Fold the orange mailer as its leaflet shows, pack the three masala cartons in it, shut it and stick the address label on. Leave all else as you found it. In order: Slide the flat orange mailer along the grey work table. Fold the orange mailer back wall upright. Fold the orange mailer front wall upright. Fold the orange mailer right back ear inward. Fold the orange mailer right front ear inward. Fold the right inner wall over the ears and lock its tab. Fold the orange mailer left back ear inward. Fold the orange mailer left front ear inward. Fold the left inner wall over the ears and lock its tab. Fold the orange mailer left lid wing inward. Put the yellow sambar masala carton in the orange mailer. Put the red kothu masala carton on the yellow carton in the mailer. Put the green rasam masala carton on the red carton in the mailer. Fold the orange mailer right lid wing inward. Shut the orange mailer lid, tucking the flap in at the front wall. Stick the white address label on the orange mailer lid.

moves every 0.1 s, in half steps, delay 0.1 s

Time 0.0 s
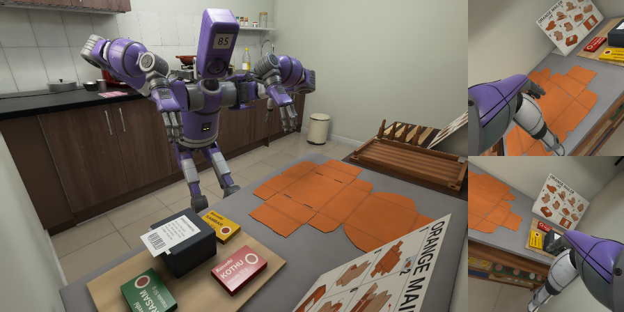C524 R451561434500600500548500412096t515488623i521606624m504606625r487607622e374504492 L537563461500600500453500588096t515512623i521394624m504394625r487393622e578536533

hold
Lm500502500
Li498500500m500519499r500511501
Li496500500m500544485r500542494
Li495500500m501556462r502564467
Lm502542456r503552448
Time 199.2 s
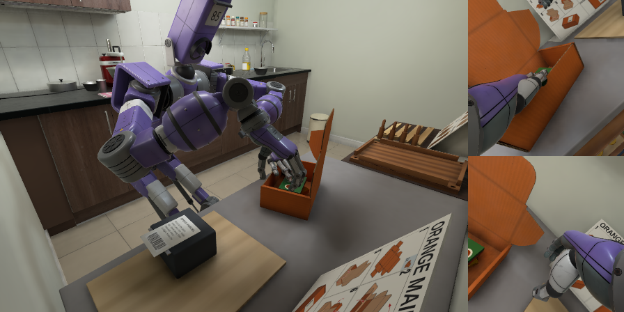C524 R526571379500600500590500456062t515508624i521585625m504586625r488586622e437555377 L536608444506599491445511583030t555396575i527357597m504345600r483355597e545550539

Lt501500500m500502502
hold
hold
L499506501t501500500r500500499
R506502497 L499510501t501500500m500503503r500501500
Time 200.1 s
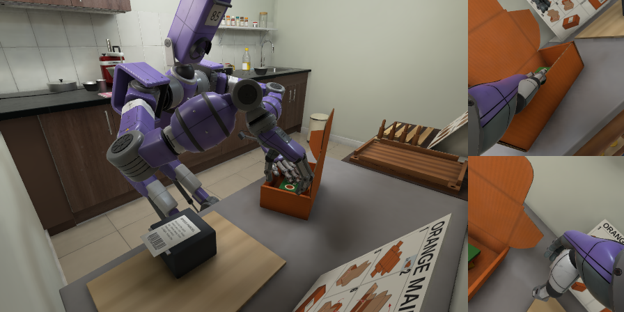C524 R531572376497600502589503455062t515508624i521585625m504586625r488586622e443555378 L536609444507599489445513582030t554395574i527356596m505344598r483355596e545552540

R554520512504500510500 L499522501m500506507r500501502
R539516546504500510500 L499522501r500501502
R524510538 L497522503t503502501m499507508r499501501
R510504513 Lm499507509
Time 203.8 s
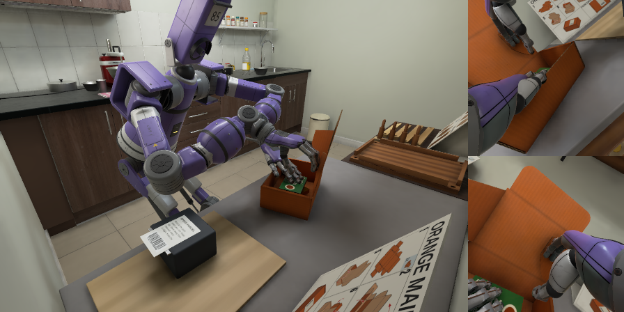C524 R550581410541588476576453455062t515508624i522585625m504585625r488586622e454573389 L536610443509599486445517582029t554396575i527358597m504346601r482355597e544554541

Lt506502500m499518516
Ri499503500
hold
R501502499i499503501 Lt504501499i499500501m499518516
hold
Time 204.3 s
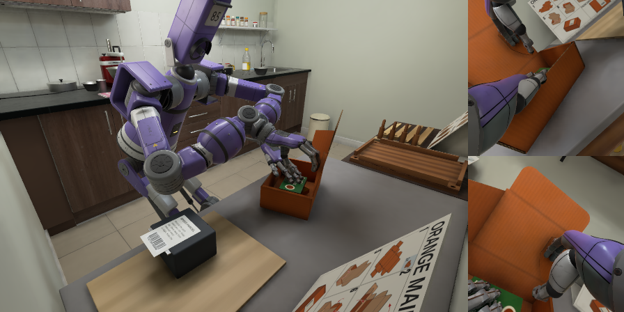C524 R550580410541588476576453455062t515508624i521585625m504586625r488586622e454573389 L536610443509599486445517582030t556397575i527358598m504346601r482355597e544554541

Lt503501499m499518517
Lt504501499
Ri500501500 Lt504501500i500502502m500519517
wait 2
Ri500501499 Li501500500
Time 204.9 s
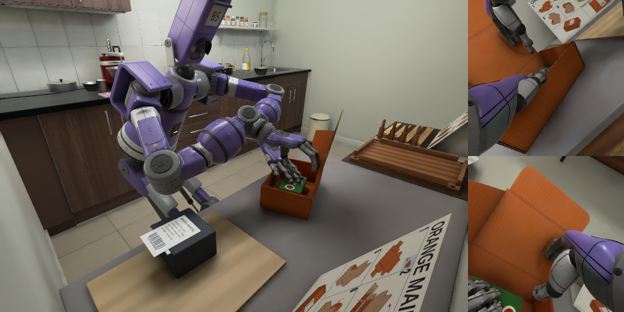C524 R550580410541588476576453455063t515508624i521586626m504586625r488586622e454573389 L536610443509599486445517582029t555396574i526357598m505346601r482355597e544554541

Li500499499m499519517
Ri500501499 Lt504501500i500499499
Lm499520517
Ri500501500
Lt504502500
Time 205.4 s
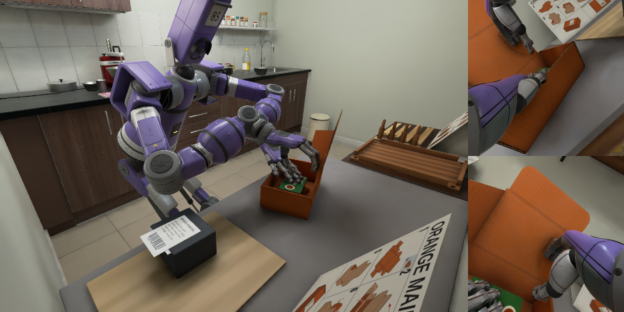C524 R550580410541588476576453455063t515508624i521586625m504586625r488586622e454573389 L536610443509599486446517582030t556396574i527356597m504346601r482355597e544554541

Lt503501500m500520518
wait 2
R486500500501496501500
R460498503503488506500
R442496504504484510500i501500501 Lm499521518
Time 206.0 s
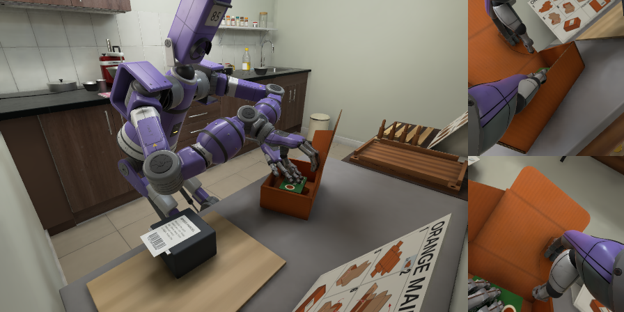C524 R548580411541589478578454457063t515508624i521586625m504586625r488586622e450572387 L536610443509599486445517582030t556396574i527356597m504346601r482355597e544554541

R433496507504482510500
R435490502506482511500e438470468 Lm500521519
R435482494507484516500e442456467
R435474488508486520500
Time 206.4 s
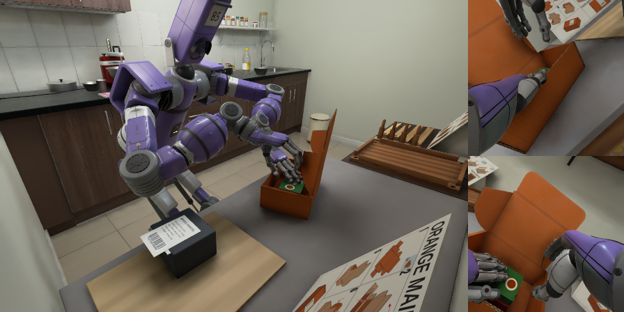C524 R534578412536592486586461466063t515508624i522586626m504586625r488586622e438566380 L536610443509599486446517582030t556396574i527356597m504346601r482355597e544554541

R434472487507486521500
R449478488506488517500i499499499 Lm500521518
R477490494
R497498497503498503500
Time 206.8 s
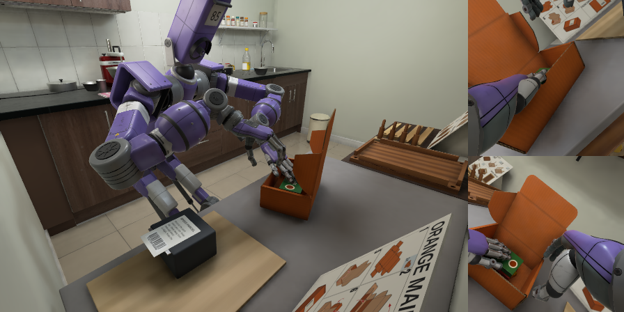C524 R521573410525596492593474473062t515508624i521585625m504586625r488586622e429559377 L536610443509599486445517582030t556396574i527356597m504346602r482355597e544554541

Lm500522518
Lt502501500
R508484511500496497500t500495500i500506500m500505500r500505500
R520456537499486490500t500489500i500512500m500511500r500511500
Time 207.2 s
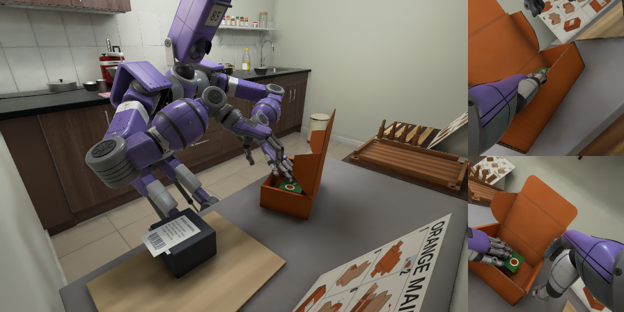C524 R521573410525597493593474473062t515508624i521585625m504586625r488586622e429559376 L536610443509599486445517582030t556396574i527356597m504347602r482355597e544554541

R535432550499482490500
R549424544499488493500t500493500
R559424534500494497500r500502500
R565426529500496503500e597458522
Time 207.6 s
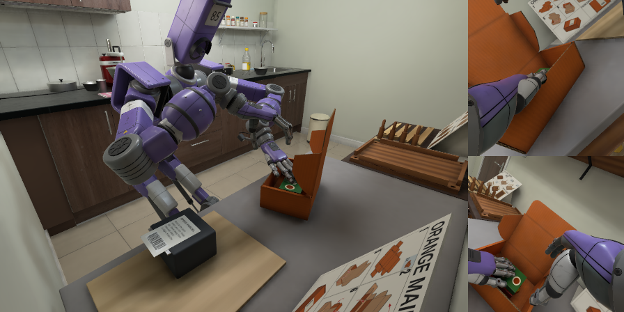C524 R528560418531595495593469482084t515497624i521596625m504596625r488597622e442557378 L536610443509599486445517582030t555396574i527356597m504347602r482355597e544554541

R569428525500498506500 Lm500521519
R575428522500502508500
R582432520501504510500 Lt504501500
R588440518501506513500
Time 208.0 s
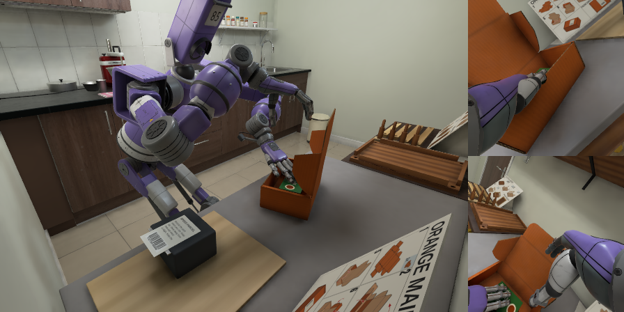C524 R544543425526596496595474483085t515496624i521597625m504596625r488597622e468544387 L536610443509599486445517582030t555396574i527356597m504346602r482355597e544554541

R593450515501508516500 Lm500521518
R599460512504510518500 Lt504502499
R599480512507512521500
R595504511507512524500 Lt504501500m500521518
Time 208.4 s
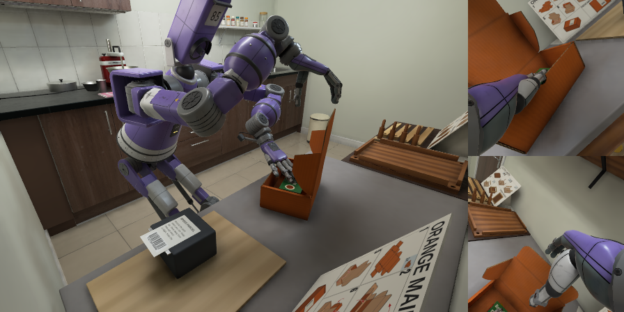C524 R564532429512599497596488476085t515496624i521597625m504597625r488597622e485529404 L536610443510599486445517582030t555396574i527356597m505346602r482355597e544554541

R586518505506512520500 Lt506502500m499522518
R572516491504508510500 Lt507502500
R560512478 Lt503501500
R553508471 Lt503501500
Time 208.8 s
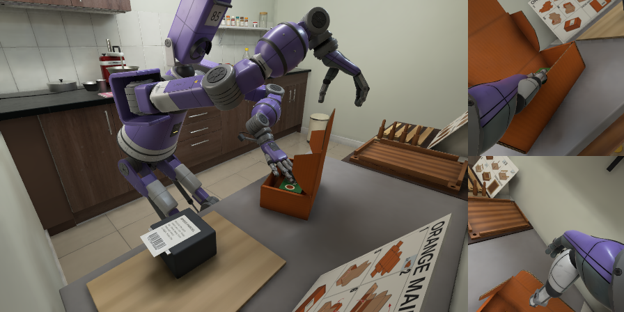C524 R579534430499600501595502470085t515497624i521597625m504597625r488597622e493522418 L536610443509599486445517582030t556396574i527356597m505347602r482355597e544554541

R551508472e517458562 Lt501501500
R537514478e507468547 Lt502501500
R523518483e505488525
R517522486e507500518 Lt502501500
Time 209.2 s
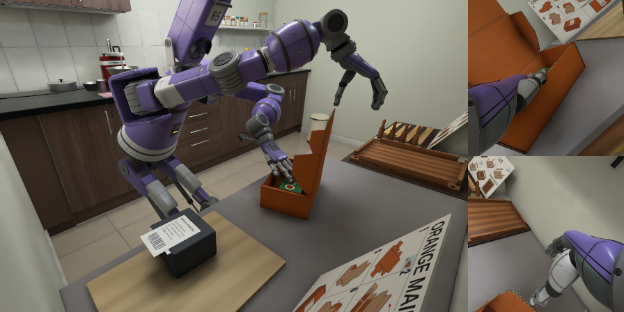C524 R588537425499600501595501470085t515497624i521597625m504597625r488597622e496515432 L536610443509599486445517582030t555396574i527356597m504347602r482355597e545554541

R516522490499500499500e506502517
R507530496e497522475
R496536501e491534439 Lt502500500
R493530499e489526449 Lm500521519
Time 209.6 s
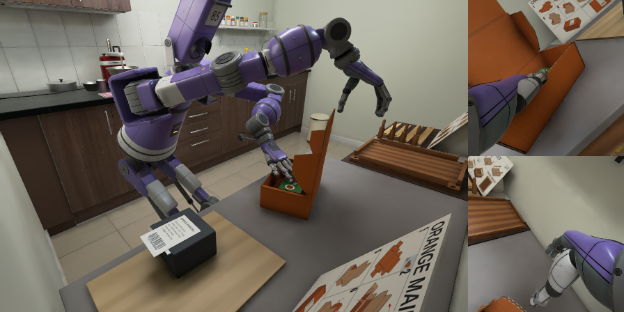C524 R590542424500600500595500470085t515497624i521597625m504597625r488597622e496518428 L536610443509599486445517582030t554396574i527356597m504347602r482355597e544553541

hold
Lt504502500
hold
R499502501 Lm501521518
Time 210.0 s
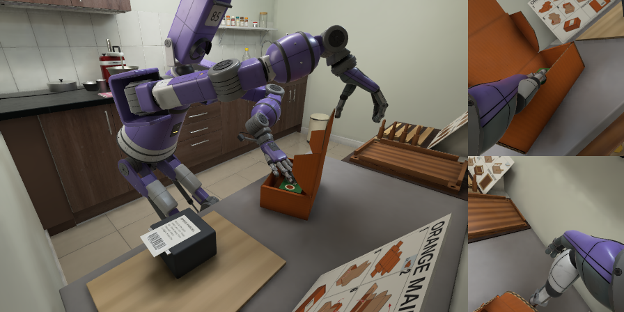C524 R589544424500600500595500470085t515497624i521597625m504597625r488597622e495519425 L536610443509599486445517582030t555396574i527356597m504346602r482355597e544554541

R482502510 Lt503501501m500520518
R462502518
R450502524 Lm500521518
R447504526 Lt504502500m500522518
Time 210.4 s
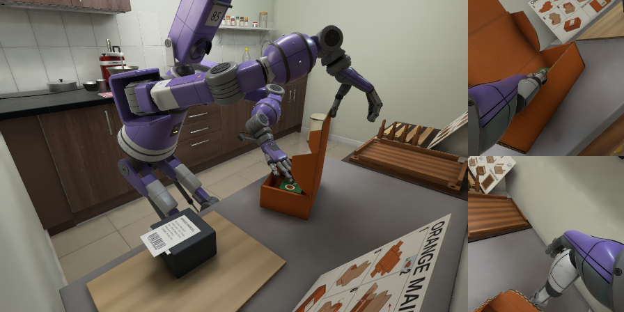C524 R583544427500600500595500470085t515497625i521597625m504597625r488597622e491523415 L536610443509599486445517582030t555396574i527356597m504346602r482355597e544554541

R438512533
R429520536e468518447 Lm501521517
R435528531503500509500 Lt503501500
R450536524506500517500t501496499
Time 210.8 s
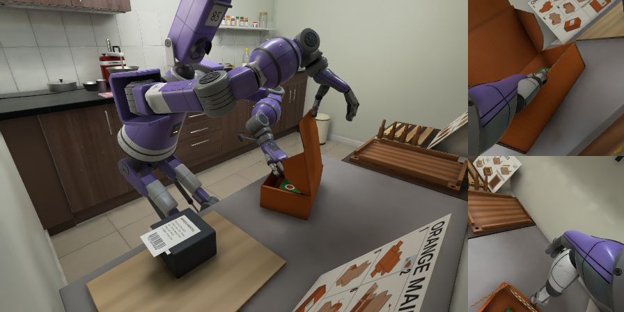C524 R572546434501600500595499470082t514499625i521597625m504597625r488597622e486526406 L536610443509599486445517582030t555396574i527356597m505347602r482355597e544554541

R465546518510500524500 Lt502501500m499521518
R472556517510500527500t501493498
R479564513510498530500t501490498 Lt501501500
R486570508510498533500t501489498 Lt501501501
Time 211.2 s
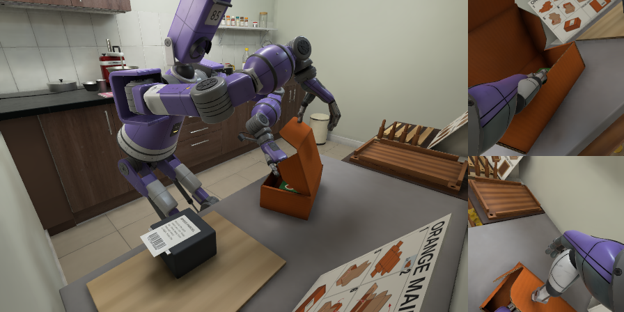C524 R562555438486599505594515470078t514503625i521597625m504597625r488597622e486529405 L536610443509599486445517582030t554396574i527356597m504347602r482355597e544553541

R497572503510500533500t501492499
R507568499508500531500
R511556494510500530500 Lt501500501
R514544492510500527500t501501501 Lt499500500
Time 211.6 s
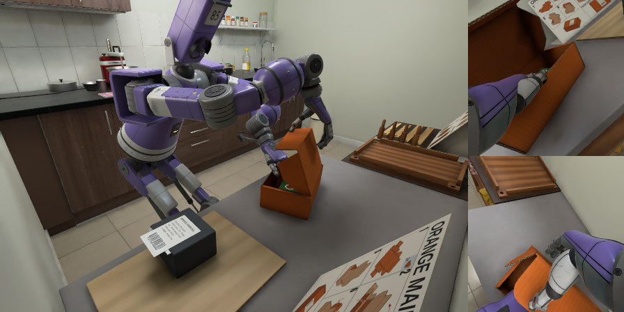C524 R560570439460591513587542473090t515491623i521597625m504597625r488597622e492535413 L536610443509599486445517582030t553396574i527356597m504347602r482355597e544553541

R513524493506500520500t501503501 Lt498499500
R510510496501500510500t500505501 Lt499500500
R506504497500500503500t500508502 Lt498500500m501521519
R503504497t500510502 Lt499500500
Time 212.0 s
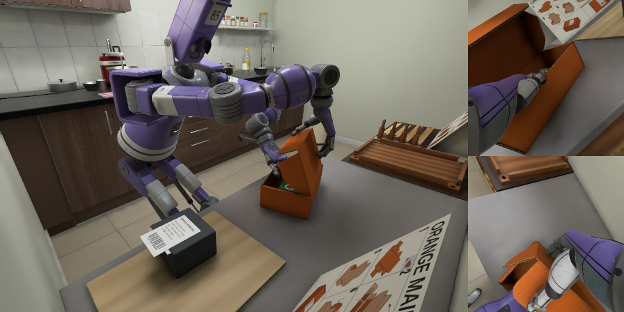C524 R561573439449584516580554475093t515489623i521598625m504597625r488597622e495534420 L536610443510599486446517582029t552395574i527356597m503346601r482355597e544553540

Rt500510502i501499501 Lm502522519
Rt500511502 Lm502522519
Rt500511502i501498501 Lt499500500
Rt500511502 L494510514511502509500t499500500
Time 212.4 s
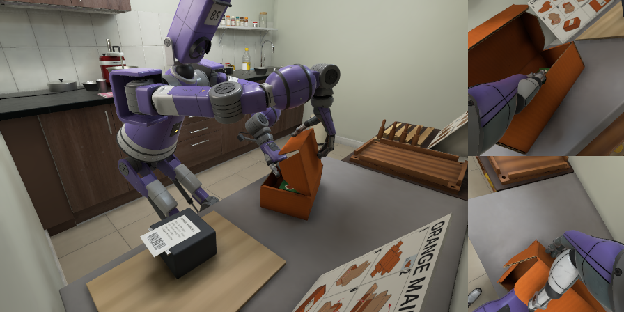C524 R561573439449585516581553475090t515493624i521598625m504597625r488597622e495534420 L536610443510599486445517582029t551395574i527356597m503346602r482355597e544553540

Rt500511502 L489490525508504509500m502522518
Ri500497501 L487474532506506506500t502500500
L487464535503506503500t504501500m502519515e503468531
Rt500508501 L495472552494508500500t504501500m501513509e494476565
